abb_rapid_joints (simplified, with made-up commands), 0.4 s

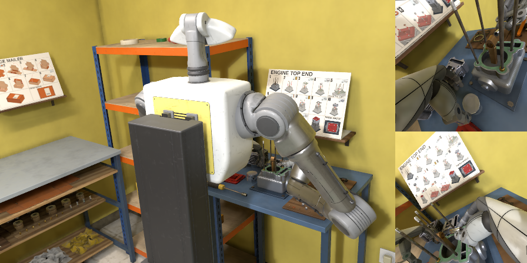R joints 15 33 -54 104 -29 -28 142, 589 -24 143, 31 87 -38, 94 -34 0, 1, tips 17 39 134, 17 62 135, 7 48 68, -12 47 61. L joints 31 37 -42 101 42 -67 20, 631 175 77, -14 0 -99, -84 52 12, 65, tips 12 -10 134, 25 -92 135, 6 -91 135, -11 -93 131. Torso joints 881. Base. Camera -814 -707 817, 73 61 -31, 62 -78 -8
T_ROB_R: MoveAbsJ [15.5,33.1,-53.6,103.8,-29.2,-27.8,142.1], v10, fine, tool0;
T_ROB_R: g_MoveTo 0.6;
T_ROB_R: Set_thumb [16.6,38.6,134.2];
T_ROB_R: Set_index [17.1,62.3,135.4];
T_ROB_R: Set_middle [7.1,48.4,67.9];
T_ROB_R: Set_ring [-11.5,46.8,60.5];
T_ROB_L: MoveAbsJ [30.7,37.3,-41.6,101.3,42.3,-67.2,19.7], v10, fine, tool0;
T_ROB_L: g_MoveTo 65.2;
T_ROB_L: Set_thumb [11.9,-10.2,134.3];
T_ROB_L: Set_index [24.6,-91.7,135.4];
T_ROB_L: Set_middle [6.3,-91.4,135.3];
T_ROB_L: Set_ring [-11.2,-92.5,131.3];
Set_torso [881.4];
Set_base [0.0,0.0,0.0];

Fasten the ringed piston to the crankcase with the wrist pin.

T_ROB_R: g_MoveTo 0.0;
T_ROB_R: Set_thumb [15.6,48.6,131.2];
T_ROB_R: Set_index [19.0,52.4,131.7];
T_ROB_R: Set_ring [-11.5,46.8,60.6];
T_ROB_L: MoveAbsJ [29.8,36.8,-42.3,101.0,41.5,-66.2,19.2], v10, fine, tool0;
T_ROB_L: Set_thumb [11.7,-9.9,134.3];
T_ROB_L: Set_index [24.6,-91.3,135.5];
T_ROB_L: Set_middle [6.4,-92.1,135.3];
T_ROB_L: Set_ring [-11.3,-92.3,131.3];
Set_base [0.1,0.0,0.0];
